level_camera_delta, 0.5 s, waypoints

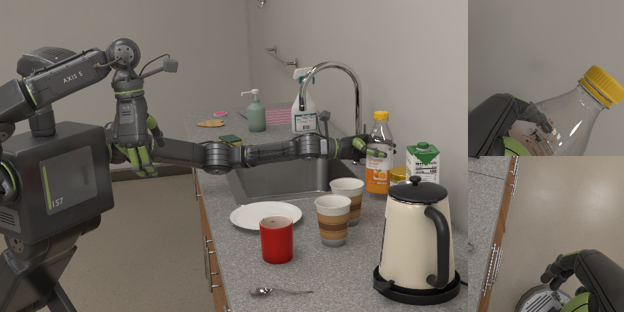R -192 382 1271, 26 83 49, -22 55 -81, 64, tips 15 7 124, 23 86 125, 6 86 125, -10 40 66, -22 39 59. L 402 549 1737, 83 19 -53, -54 4 -84, 47, tips 13 -13 124, 21 -77 125, 4 -73 130, -12 -79 122, -27 -86 110. Camera 696, -2 29 96, 100 7 0

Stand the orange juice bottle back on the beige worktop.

R500500500500500500501t500500500i500500500m500500500r500500500l500500500 L500506500500500501485t506446479i499525494m501531488r501507499l500500500
